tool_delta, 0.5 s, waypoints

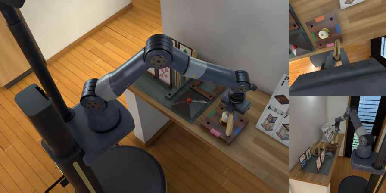R 266 1094 743, 0 100 0, 72 0 -70, 20. Base. Camera 1298, -8 78 63, 99 11 0

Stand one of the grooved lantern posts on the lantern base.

R501500512500500499480 B500500500
